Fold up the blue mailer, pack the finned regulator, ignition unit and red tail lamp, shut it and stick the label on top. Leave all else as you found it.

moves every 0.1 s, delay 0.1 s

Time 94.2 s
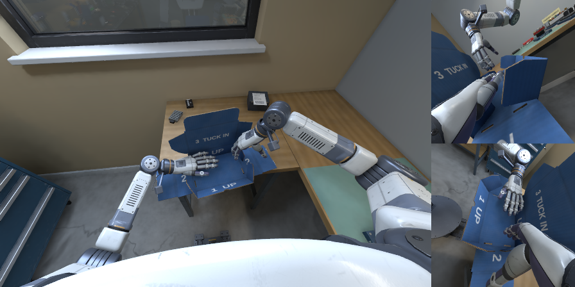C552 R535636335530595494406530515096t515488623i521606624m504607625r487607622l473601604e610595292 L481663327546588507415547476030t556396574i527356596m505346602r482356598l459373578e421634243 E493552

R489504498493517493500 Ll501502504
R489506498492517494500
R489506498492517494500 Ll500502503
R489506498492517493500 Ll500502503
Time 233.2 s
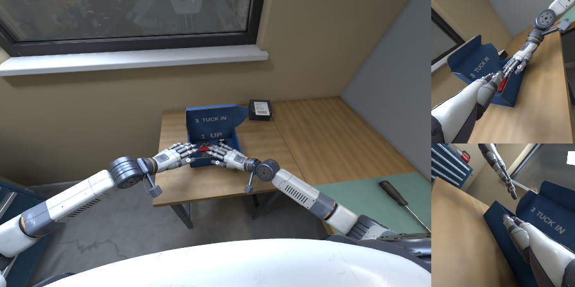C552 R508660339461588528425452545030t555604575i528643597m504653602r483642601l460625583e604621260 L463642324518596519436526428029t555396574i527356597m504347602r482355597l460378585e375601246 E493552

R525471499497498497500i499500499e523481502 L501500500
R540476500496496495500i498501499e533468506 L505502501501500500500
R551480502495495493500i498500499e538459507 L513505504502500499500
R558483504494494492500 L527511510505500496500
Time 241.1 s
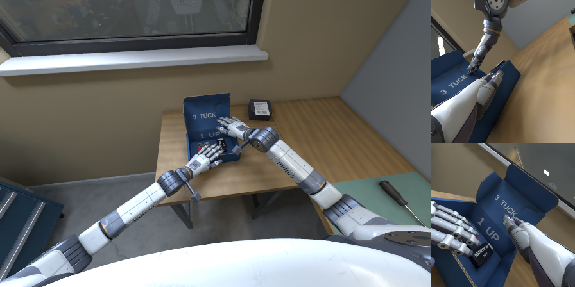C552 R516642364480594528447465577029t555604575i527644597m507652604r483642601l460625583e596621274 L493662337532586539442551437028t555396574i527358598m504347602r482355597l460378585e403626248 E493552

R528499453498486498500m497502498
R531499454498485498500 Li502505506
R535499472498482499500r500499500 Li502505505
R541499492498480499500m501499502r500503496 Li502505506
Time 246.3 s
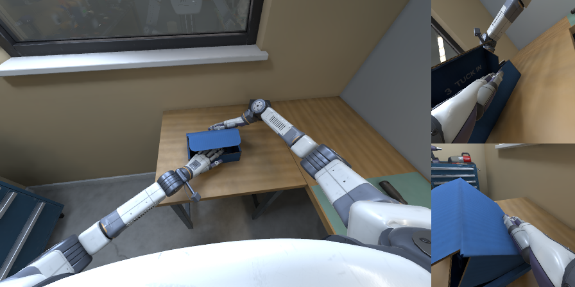C552 R511651368472585455415500552029t556604574i527643597m504653602r483645598l460625583e580603306 L493661337532586539442551436029t555396574i527357597m504347602r482355597l460378585e403626247 E493552

L495480485498497502500
L487480470496499503500i501504504
Rt497500502 L479485456494500504500i499497496
L474489448493501504500i498495495
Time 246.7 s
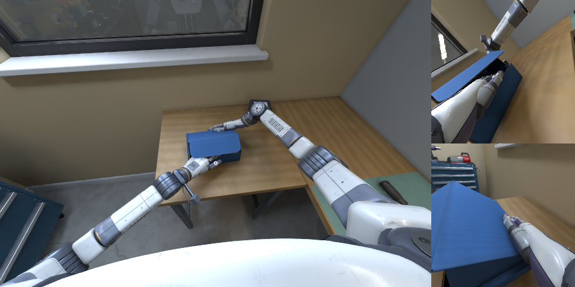C552 R511653368471585455415499553029t557604573i527643597m504653602r483645598l460625583e579604306 L490655330528588537443547433026t555396574i529363604m504347602r482355597l460378585e401626241 E493552

Rt496500503 L475488447493502504500i498494494
L482484454493504505500
Rt496500503 L490476462492506506500
Rt496500503 L506464479492511507500
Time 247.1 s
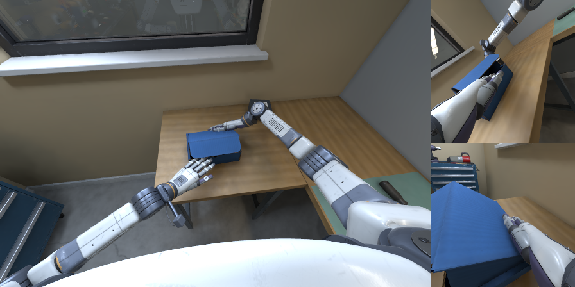C552 R511653368471585455415499553029t557604574i527643597m504653602r483645598l460625583e579604306 L481650310524593528439537430029t555396574i527356597m504347602r482355597l460378585e388618230 E493552

L517456492492514507500
Rt497500502 L516467499495511505500
Rt495500502 L508486500
hold
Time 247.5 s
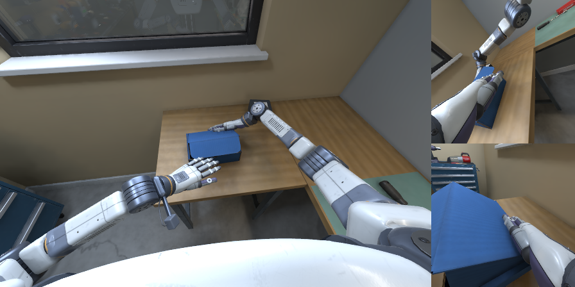C552 R511653368471584455415499553030t557604574i527643597m504653602r483645598l460625583e579604305 L484636303519597516426525437029t555396574i527356597m504347602r482355597l460378585e386614243 E493552

Rt495500503
Rt496500503
Rt496500503 L497500511500502500500
Rt497500503 L491498529500504500500
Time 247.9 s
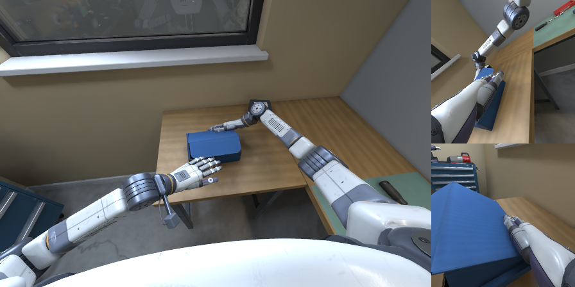C552 R511653368471585455415499553029t555604574i527643597m504653602r483645598l460625583e579604306 L485635303519597516425524438029t555396574i527356597m504347602r482355597l460378585e386614244 E493552

Rt498499502 L489503536500505500500
R501505500t496500502 L493513526
Rt493501503 L497522515
Rt496500503 L498523512
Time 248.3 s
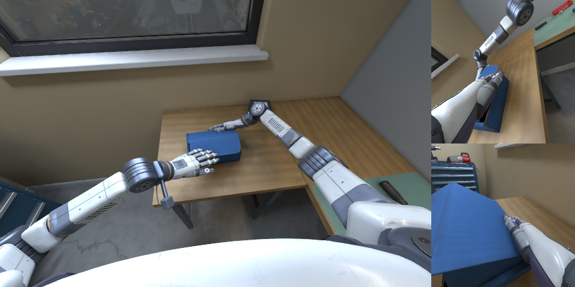C552 R511653368471585455415499553029t556604574i527643597m504653602r483645598l460625583e579604305 L482637313519597515422524442029t555396574i527356597m504347602r482355597l460378585e384610250 E493552

L497520516r500500499
L496516521l500501501
R501504501501500499500t499499502 L497512519r499500500
R501505501503500500500 L499508511
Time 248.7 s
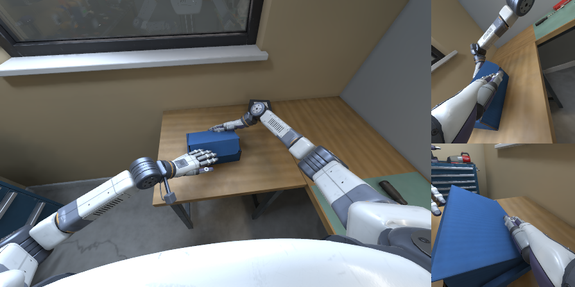C552 R511653368471585455415499553029t553605575i526643596m504653602r483645598l460625583e579604306 L481645319520597515422525443029t555396574i527356597m504347602r483355597l462377585e385611251 E493552

R501506501506500500500 L500507503l497501502
R500507501509500501500t501499501i501500501 L500507500
R500508501511499501500 L500508500l495500500
R500509501513499501500t502498501e511506490 L500506501l495501500
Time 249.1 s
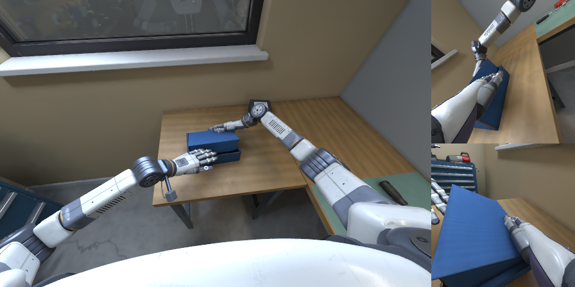C552 R511654369470587461415495553029t553605575i526644596m504653602r483645598l460625583e581605304 L480647321520597516422525443029t555396574i527356597m504347602r482355597l463378586e386612251 E493552

R500509501514499501500i501499501 L499504501l495501501
R500509501514500501500t503498502i501498502 Ll494500499
R500509501513499502500t501498503 Ll493500499
R501510500514499501500t502498503i501498501 Ll493499497
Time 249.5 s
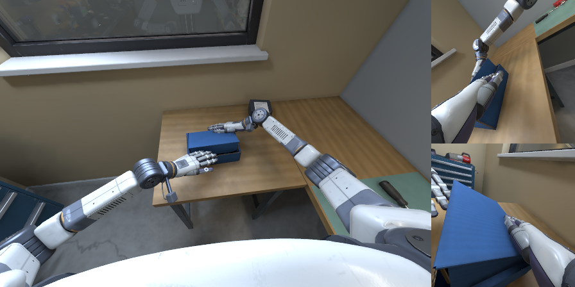C552 R510655371467591476416483552029t553605574i526644597m504653602r483645598l460625583e584608300 L480649321520597516422525443029t555396574i527356597m504347602r482355597l463378587e386612251 E493552

R501511501514499501500t504497502i502500499 L500498498l493497495
R501511501513499501500 L501494491l493497494
R501512500510499500500t505497501 L502484488l493496493
R501510498507499500500 L501472493l494496493
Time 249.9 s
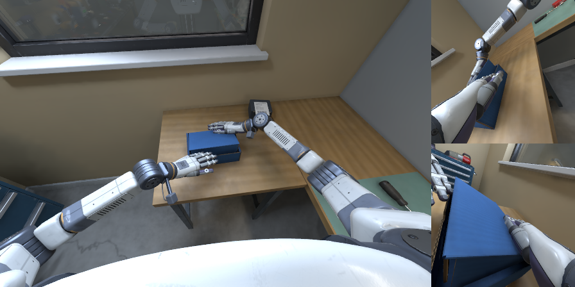C552 R510656373464593491417472548028t553604575i527641600m504653602r483645598l460625583e586611296 L481649319519597515422524443029t555396574i527356597m504347602r482355597l460380589e386612250 E493552

R501508498t505498501i501501497 L499472509500495499500l498496494
R501507499503499499500t505497501i501501497 L494486532501491497500l504500500
R500506499t503498502i501501497 L494504538501490497500
Ri501502496 L496517524l503500500
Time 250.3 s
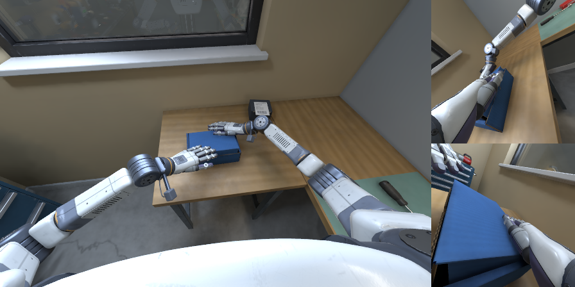C552 R510657373463593496417469546029t556604574i527643598m504653602r483645598l460625583e587612295 L480640322520597517426526438029t555396574i527356597m504347602r482355597l457379587e386612252 E493552

R500505499503499499500i501501496 L499524506l501497496
R500505500506499499500t501499501i501503494 L499527499501500500500
R500503501508500500500 L500527499
R500502502509500500500i499499501 L500526500
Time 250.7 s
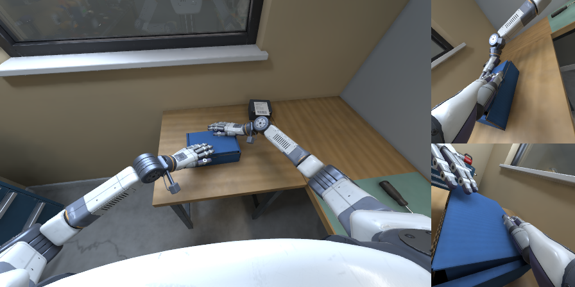C552 R510658373463593499417467545030t556604574i528644594m504653602r483645598l460625583e587613294 L479648328520596518429527435029t555396574i527356597m504347602r482355597l461380589e388614251 E493552

R500496502508500500500i499499503 L500520500i500503503m500501501
R500483503 L500511500i500500499
R507473499503500499500t499500500i499499503 L500500500i500502502
R521473492501502497500t498501499 L500493500i500500499m500500501
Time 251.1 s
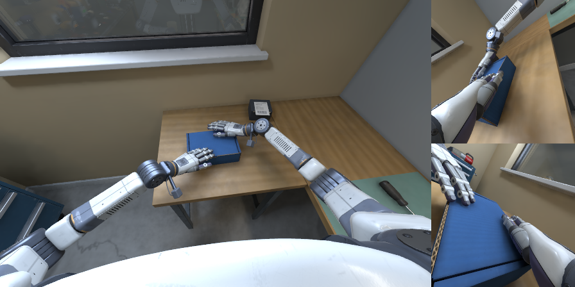C552 R510656374462592508417463542032t558602575i527645595m504653602r483645598l460625583e588613292 L479655328521596519430529435030t555396574i527356597m504346601r482355597l461380588e390616249 E493552

R535477485501503495500 L497484502499501501500i500501500
R545480480500504494500t499501499 L493476505500502500500m500501501r501500500
R548483478500505493500e545478477 L481478512500506500500i500499500m500501501
R548485479500505493500e544475476 L466488521501511499500i500500501
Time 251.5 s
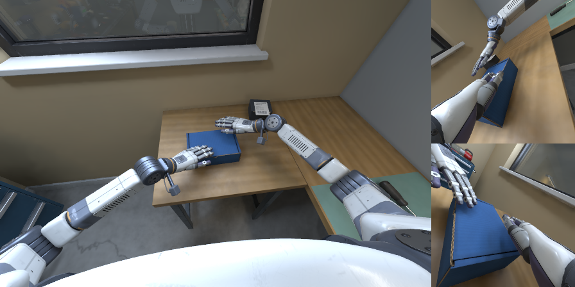C552 R522646369468594510417467544030t556604574i526644597m504653602r483645598l460625583e602608286 L478650329521596519429528436029t555396574i527357597m504347602r482355597l461379588e388613251 E493552

R546484477499506492500 L452496530501513498500i500500501e477468512
R540484474497507492500 L447499534501514497500e487480508
R535482468496510492500 L447498534501515497500e497491509
R527482463494513491500 L450497533502516497500e504496514
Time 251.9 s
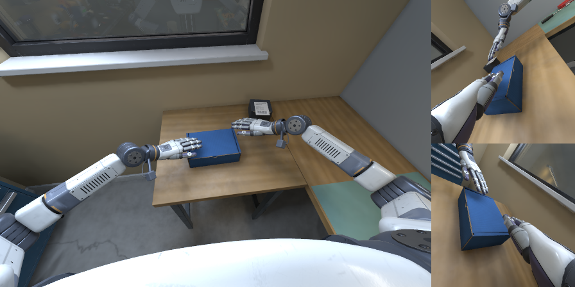C552 R541640359479597512418476552029t555604574i526644597m504653602r483645598l460625583e619597277 L461647339525595516420530448029t555396574i527356597m504347602r483355597l461379588e380602255 E493552

R522482459492515491500 L459497527502513497500i500500499
R519481458492516491500 L477497516
R516485466493514492500 L493500504i500500499
R509492481 L501500499500501500500
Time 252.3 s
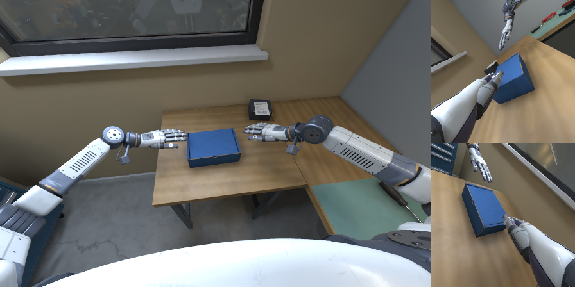C552 R551632343493600506428491569029t555604574i526644597m504653602r483645598l460625583e631583267 L445645349532594513414534463029t555396574i527357597m504347602r483355597l461379588e381601260 E493552

hold
hold
hold
hold
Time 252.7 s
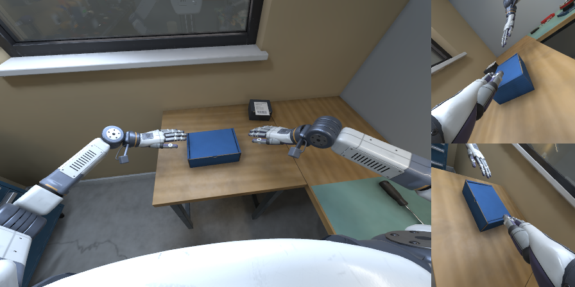C552 R554630339498600503432496573029t555604574i526644597m504653602r483645598l460625583e633579265 L445645349532594513413535464029t555396574i527357596m504347602r483355597l461379588e381601261 E493552

Rt509494504i500496505m500498502
Rt523470518i498485514m500489510r500495505l501499502
Rt515441537i496475521m500477518r502485514l503494507
Rt483418544i495470520m500464519r504474519l506491510
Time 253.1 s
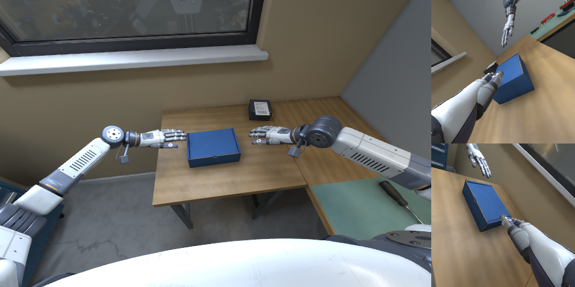C552 R554630339498600503432496573034t567594581i526638604m504649606r483643599l460625583e633579265 L446645349532594513413534464029t555396574i527357596m504347602r483355597l461379588e381601261 E493552

Rt445416531i497479512m500466512r504472516l509487512
Rt448447514i499488506r502481509l508488510
Rt470470499r501489504l505493505
Rt487487497l502496503
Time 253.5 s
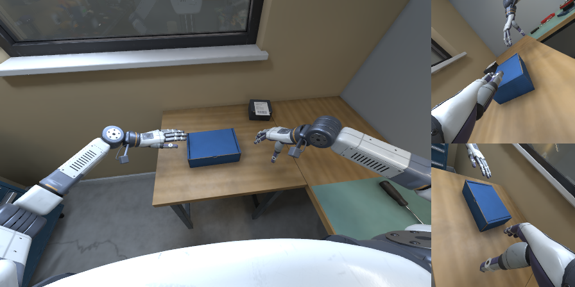C552 R554630339498600503432496573093t529500626i521608623m504609625r487612620l470608599e633579265 L446645349532594513413534464029t555396574i527357596m504347602r483355597l461379588e381601261 E493552

Rt493494498
Rt495501500i500497501m500497500r500496500l501498502
R501499505501505500500t498513501i500484501m500487500r500487500l501491505
R503498513503513501500t499513501m500487500r500487500
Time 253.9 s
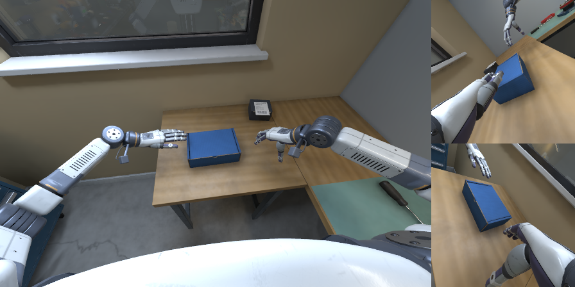C552 R554630339498600503432496573096t516489623i521605624m504606625r487606621l472604602e633579265 L446645349532594513413534464029t555396574i527357596m504347602r483355597l461379588e381601261 E493552

R505498519504518502500t500512500i500489500m500487500r500487500l500493503
R506499520504519501500t500510500i500488500m499487501r500487500l500490503
R506499520504519501500t500511500i500487500m499488500r500487500l500488502
R505498520505519501500t500511500i500489500m500488500r500488500l500488500
